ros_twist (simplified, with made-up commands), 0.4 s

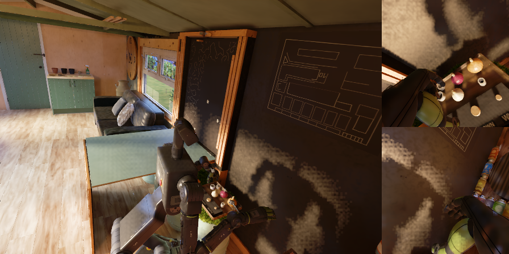R 488 -282 930, 77 7 -63, 63 -19 75, 70, tips 15 4 124, 21 89 125, 4 90 125, -12 90 122, -28 92 108. L 418 224 807, 0 0 -100, -99 -17 0, 50, tips 15 -2 124, 16 -90 124, 6 -44 75, -10 -40 66, -21 -39 60. Base. Camera -279 -902 1761, 35 86 -37, 94 -33 11

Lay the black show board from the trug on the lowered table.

right_twist: {linear: {x: 0.000, y: 0.001, z: 0.001}, angular: {x: 0.00, y: 0.00, z: 0.00}}
right_gripper: {position: 0.070}
right_thumb: {thumb_x: 0.000, thumb_y: 0.000, thumb_z: 0.000}
right_index: {index_x: 0.000, index_y: 0.000, index_z: 0.000}
right_middle: {middle_x: 0.000, middle_y: 0.000, middle_z: 0.000}
right_ring: {ring_x: 0.000, ring_y: 0.000, ring_z: 0.000}
right_little: {little_x: 0.000, little_y: 0.000, little_z: 0.000}
left_twist: {linear: {x: -0.005, y: -0.004, z: -0.116}, angular: {x: 0.00, y: 0.00, z: 0.00}}
left_gripper: {position: 0.021}
left_thumb: {thumb_x: 0.001, thumb_y: -0.049, thumb_z: -0.022}
left_index: {index_x: 0.003, index_y: 0.048, index_z: -0.024}
left_middle: {middle_x: 0.000, middle_y: -0.001, middle_z: -0.007}
left_ring: {ring_x: 0.000, ring_y: -0.002, ring_z: -0.007}
left_little: {little_x: 0.000, little_y: 0.000, little_z: -0.005}
cmd_vel: {linear: {x: 0.000, y: 0.000}, angular: {z: 0.000}}
